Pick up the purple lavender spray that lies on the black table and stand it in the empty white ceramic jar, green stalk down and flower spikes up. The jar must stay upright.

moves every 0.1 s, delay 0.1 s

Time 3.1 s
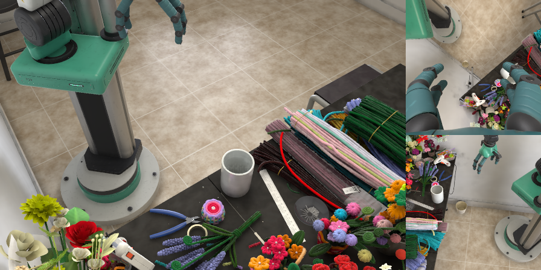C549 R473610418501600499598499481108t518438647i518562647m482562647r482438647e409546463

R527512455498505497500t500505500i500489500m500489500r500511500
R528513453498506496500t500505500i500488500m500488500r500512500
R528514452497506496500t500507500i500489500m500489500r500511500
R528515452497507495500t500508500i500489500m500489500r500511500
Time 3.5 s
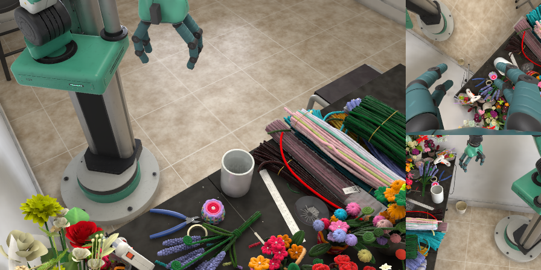C549 R484615401505600498596495474087t518445647i518548647m482548647r482451647e420553451

R528516453497508495500t500508500i500488500m500488500r500512500
R527517455496509494500t500509500i500488500m500488500r500512500
R527519455496510494500t500509500i500488500m500488500r500512500
R526520456496510493500t500509500i500488500m500488500r500512500
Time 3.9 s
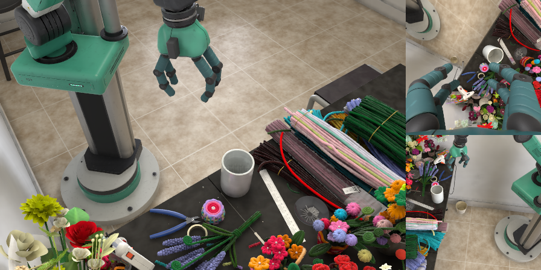C549 R495621382511599493592487464063t518456647i518535647m482535647r482465647e431564438

R525521457496511493500t500511500i500489500m500489500r500511500
R525523458496512493500t500512500i500494500m500494500r500506500
R525525460495512493500t500512500i500496500m500496500r500504500
R523528461495512492500t500503499i500494498m500494498r500506498
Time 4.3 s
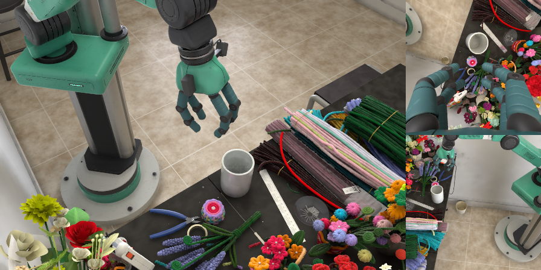C549 R505630365518597486584478451039t518469647i518524647m482524647r482476647e439578427

R522529463495512492500t500513496i500478492m500478492r500522492
R521533465495513492500t500504499i500495499m500495499r500505499
R520536468495512492500t500515496i500484494m500484494r500516494
R517539472496511493500t500498502i500512504m500512504r500488504
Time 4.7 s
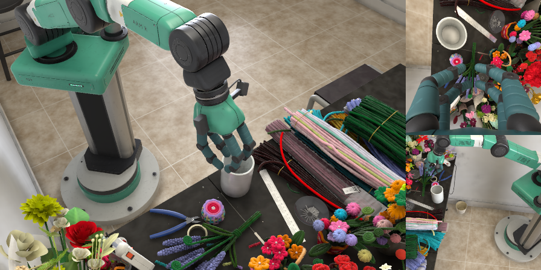C549 R514642351524594477572467439016t518479645i518511643m482511643r482489643e445593419

R514539476497510494500
R511539483498506496500
R507535488498503498500
R504529493499501499500
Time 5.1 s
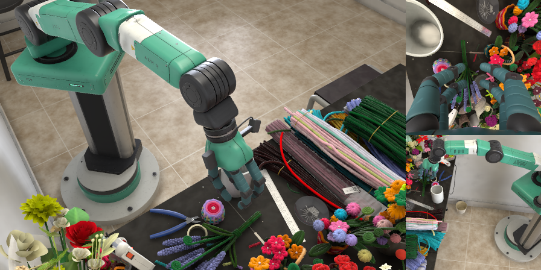C549 R519657342528592471563460433027t518478646i518521646m482521646r482479646e449604415

R503525496
R501516498
R500510500
hold
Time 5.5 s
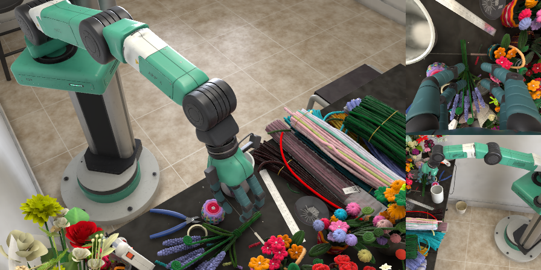C549 R520666341528591470562459433029t518477646i518522646m482522646r482478646e449609413

hold
hold
hold
R501505499
R502511498500499500500
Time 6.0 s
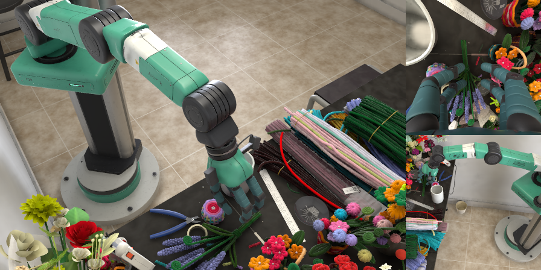C549 R520666341528591470562459433029t518477646i518522646m482522646r482478646e449608414

R503519497
R504522496500498500500
R504525497
R503525497
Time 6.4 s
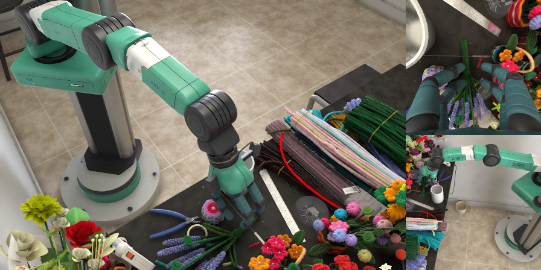C549 R521673340528591470563459434029t518477646i518522646m482522646r482478646e450613412

R502522498
R502518499
R501512499
R501507500
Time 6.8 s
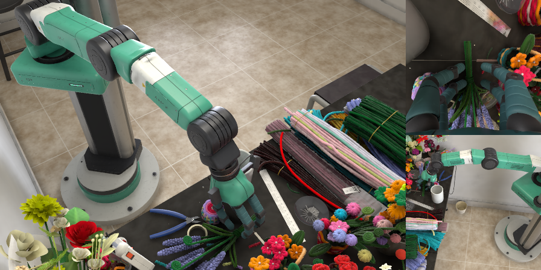C549 R522681339528591471563459434029t518477646i518522646m482522646r482478646e451619411

R500504499
hold
hold
hold
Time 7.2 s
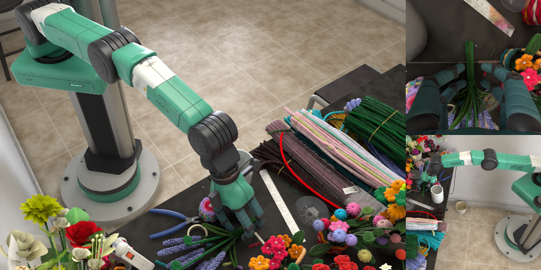C549 R522684339528591471563459434029t518477646i518522646m482522646r482478646e452621411

R500501500t500505500i500495500m500495500r500505500
R500502500
R500502500i500495500m500495500
R500503500t500505500i500495500m500495500r500505500
Ri500495500m500495500r500505500
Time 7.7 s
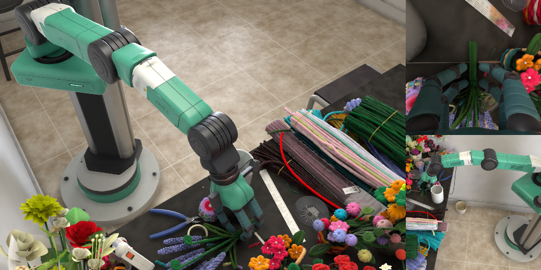C549 R522684339528591471563459434020t518482646i518518647m482518647r482482647e452621411

Rt500505500i500495500m500495500r500505500
Rt500505500i500495500m500500499r500499500
Ri500500499m500500499
Rt500505500i500500499
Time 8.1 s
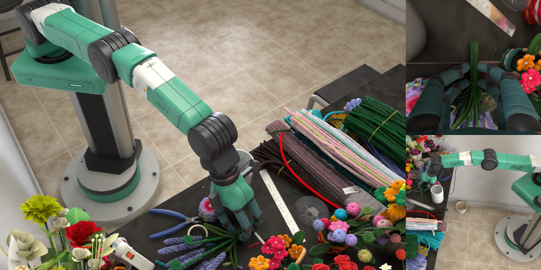C549 R522684339528591470563459434010t518488646i518514647m482516647r482484647e452621411

Rt500505500
Rt500503499i500492498m500494498r500507498
Rt500503498i500488497m500490497r500510497
Ri500488496
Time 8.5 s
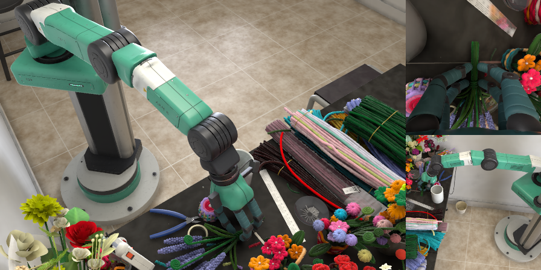C549 R522685339528591471563459434008t518491647i518515647m482517646r482484646e452621411

Rt500505497m500490497
Rm500492497r500509497
R500500500i500491497
R500496501
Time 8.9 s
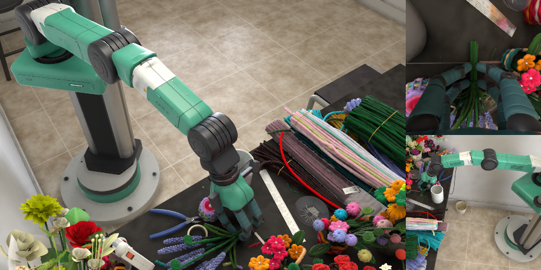C549 R522684339528591471563459434006t518491646i518512646m482514646r482485646e452621411

R500490501499500500500
R500478501497498501500
R500469503494496502500
R501458506489494504500
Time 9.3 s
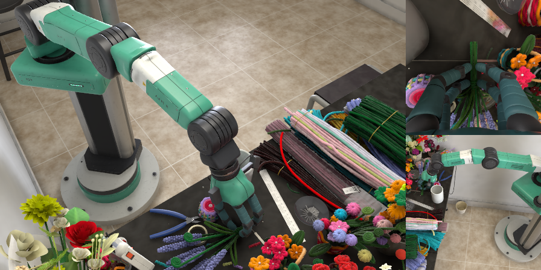C549 R522679339528591469565458436005t518490646i518512646m482514646r482486646e451617412

R501453510485492506500
R501452514481489508500
R500456516479488509500
R501462518478487510500
